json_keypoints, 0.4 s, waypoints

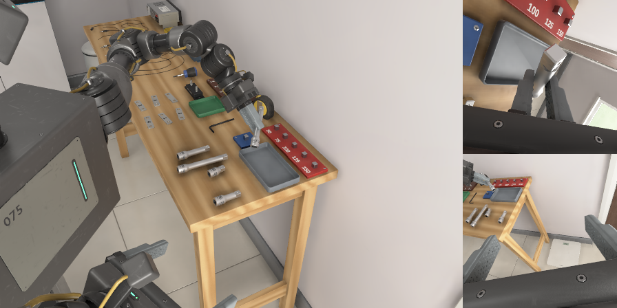R 420 -72 1091, 30 84 -46, 93 -36 -6, 110. L 348 530 901, 65 -31 -69, 61 -32 72, 16. Camera 558 -324 1525, -24 73 -64, 95 32 0
{"right": {"points": [384.5, -172.8, 1146.0, 359.8, -48.7, 1095.0, 480.6, -96.0, 1086.8]}, "left": {"points": [269.9, 567.8, 984.5, 358.9, 524.4, 914.3, 336.6, 536.1, 888.2]}}

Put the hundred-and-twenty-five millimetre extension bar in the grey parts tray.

{"right": {"points": [384.5, -173.2, 1146.0, 359.7, -49.0, 1095.0, 480.5, -96.4, 1086.8]}, "left": {"points": [293.2, 559.7, 966.7, 372.9, 514.5, 888.5, 357.2, 512.9, 876.0]}}
